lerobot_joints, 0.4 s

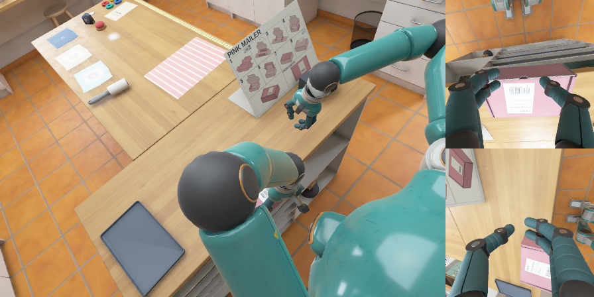R joints 99 84 -70 127 87 -81 -113, 449 -238 1005, 30 0 -95, -95 -2 -30, 16, tips 0 -17 146, 12 16 146, -12 16 146. L joints 159 28 -125 126 -56 32 173, 313 -5 954, 9 -3 -100, 18 98 -1, 66, tips 0 42 146, 12 -41 147, -12 -41 147. Torso joints 451. Base. Camera 126 224 1697, 51 -26 -82, -66 -73 -18
{"right_j1.pos": 99.2, "right_j2.pos": 84.2, "right_j3.pos": -70.2, "right_j4.pos": 127.3, "right_j5.pos": 87.4, "right_j6.pos": -80.5, "right_j7.pos": -113.3, "right_grip.pos": 13, "right_thumb_x.pos": 0.0, "right_thumb_y.pos": -17.3, "right_thumb_z.pos": 145.6, "right_index_x.pos": 11.5, "right_index_y.pos": 15.7, "right_index_z.pos": 146.4, "right_middle_x.pos": -11.5, "right_middle_y.pos": 16.0, "right_middle_z.pos": 146.5, "left_j1.pos": 158.8, "left_j2.pos": 28.0, "left_j3.pos": -125.2, "left_j4.pos": 125.8, "left_j5.pos": -56.4, "left_j6.pos": 32.1, "left_j7.pos": 173.0, "left_grip.pos": 52, "left_thumb_x.pos": 0.0, "left_thumb_y.pos": 42.4, "left_thumb_z.pos": 145.9, "left_index_x.pos": 11.5, "left_index_y.pos": -40.7, "left_index_z.pos": 146.8, "left_middle_x.pos": -11.5, "left_middle_y.pos": -40.8, "left_middle_z.pos": 146.9, "t1.pos": 451.2, "forward.pos": 0.0, "left.pos": 0.0, "turn_left.pos": 0.0}

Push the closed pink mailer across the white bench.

{"right_j1.pos": 99.2, "right_j2.pos": 84.1, "right_j3.pos": -70.2, "right_j4.pos": 127.3, "right_j5.pos": 87.3, "right_j6.pos": -80.5, "right_j7.pos": -113.2, "right_grip.pos": 13, "right_thumb_x.pos": 0.0, "right_thumb_y.pos": -17.3, "right_thumb_z.pos": 145.6, "right_index_x.pos": 11.5, "right_index_y.pos": 15.8, "right_index_z.pos": 146.6, "right_middle_x.pos": -11.5, "right_middle_y.pos": 16.0, "right_middle_z.pos": 146.8, "left_j1.pos": 167.3, "left_j2.pos": 5.6, "left_j3.pos": -139.2, "left_j4.pos": 127.9, "left_j5.pos": -47.6, "left_j6.pos": 4.7, "left_j7.pos": 172.0, "left_grip.pos": 53, "left_thumb_x.pos": 0.0, "left_thumb_y.pos": 42.6, "left_thumb_z.pos": 145.9, "left_index_x.pos": 11.5, "left_index_y.pos": -40.2, "left_index_z.pos": 146.8, "left_middle_x.pos": -11.5, "left_middle_y.pos": -40.3, "left_middle_z.pos": 146.9, "t1.pos": 451.6, "forward.pos": -0.1, "left.pos": -0.1, "turn_left.pos": 0.0}
